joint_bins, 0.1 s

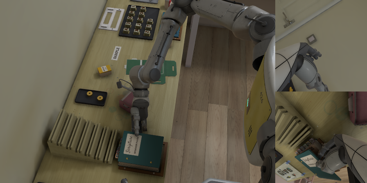R joints 61 58 -94 114 111 -25 117, 479 -70 58, -20 97 -11, 4 -10 -99, 0, tips 17 43 133, 24 57 132, 4 56 131, -11 43 72. L joints 2 94 -48 138 -59 -66 -138, 486 331 371, 79 -60 12, -61 -79 -2, 104, tips 9 10 133, 25 -112 135, 6 -113 135, -11 -113 131. Torso joints 775. Base. Camera 360 665 1176, 10 -64 -76, -98 -17 1

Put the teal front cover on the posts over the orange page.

130 127 125 129 125 129 133 0 128 128 128 128 128 128 128 128 128 128 128 128 128 128 128 128 128 128 128 255 128 128 128 128 128 128 128 128 128 128 128 128 128 128 128 128
